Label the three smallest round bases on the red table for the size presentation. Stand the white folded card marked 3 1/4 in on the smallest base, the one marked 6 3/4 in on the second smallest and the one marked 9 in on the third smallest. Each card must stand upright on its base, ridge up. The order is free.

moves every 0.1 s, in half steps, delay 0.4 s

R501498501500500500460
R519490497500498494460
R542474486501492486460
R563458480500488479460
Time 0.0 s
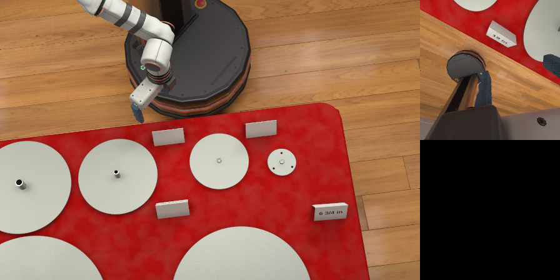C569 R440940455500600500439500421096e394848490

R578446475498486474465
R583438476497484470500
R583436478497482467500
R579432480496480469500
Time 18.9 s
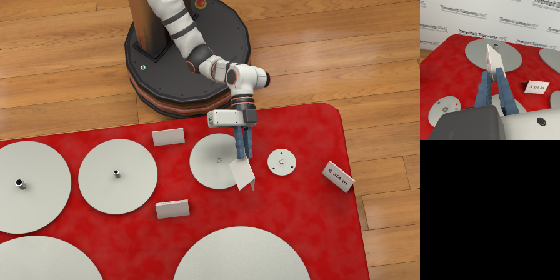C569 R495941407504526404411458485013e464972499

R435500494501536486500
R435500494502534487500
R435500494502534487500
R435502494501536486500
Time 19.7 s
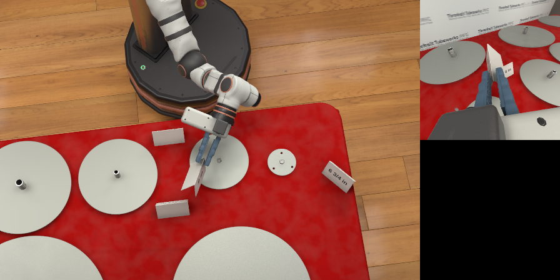C569 R466942403460531414409477534013e458967492

R438500497501534486500
R439502499502534485500
R439502499502534485500
R439502499501534486500
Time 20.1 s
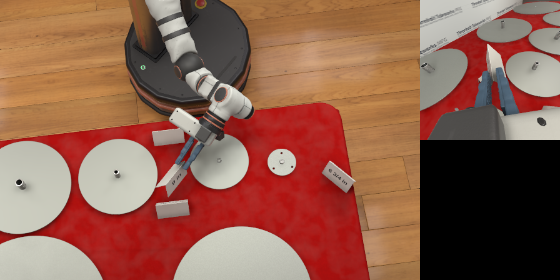C569 R454942402444536425418485555013e456961487

R442502499502534487500
R443504500502534487500
R449520500501530489500
R457538501499524490500
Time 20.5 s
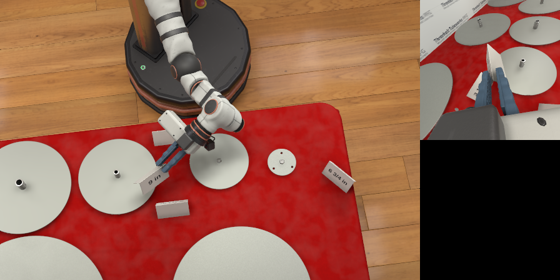C569 R439943401430545445436494577013e454953483

R476552500500512494500
R493556501500504497500
R500536503
R501510504
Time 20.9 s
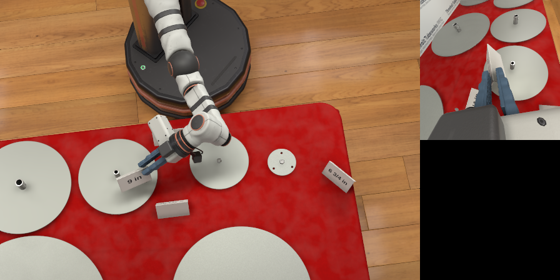C569 R426946400423552464457499590013e453942479

R501498504
hold
R500502503
R499516501
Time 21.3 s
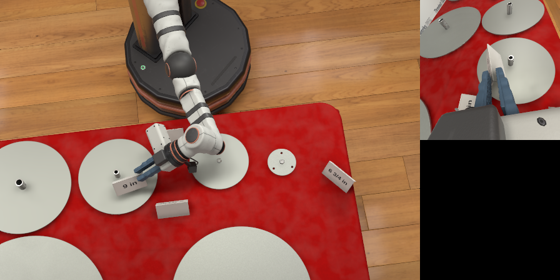C569 R423957399422554469463500593013e452945479

R499532501
R499532501
R500524503
R500514503
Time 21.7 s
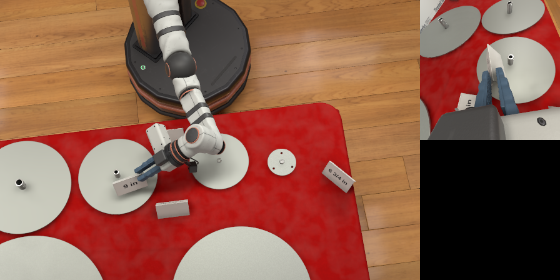C569 R423957400422555469463500593013e451945479

R500506503500500500517
hold
hold
hold
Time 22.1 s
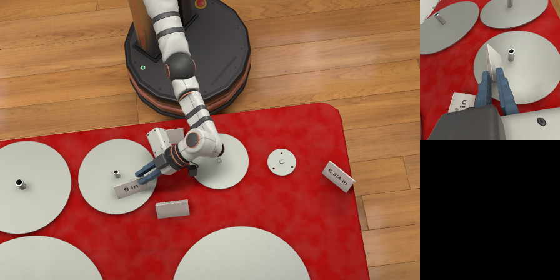C569 R423964399422555469463500593013e451948480

hold
hold
hold
hold
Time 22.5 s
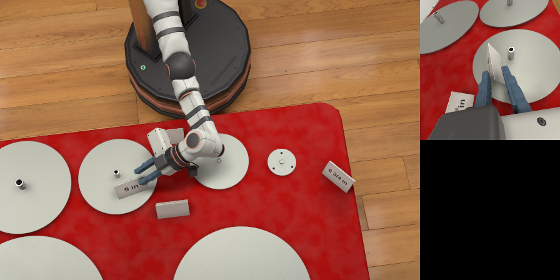C569 R423965399422554469463500593031e451948480

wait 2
R501470501501498501503
R506446500504492502500
R516452496511484503500
R524472491518476505500
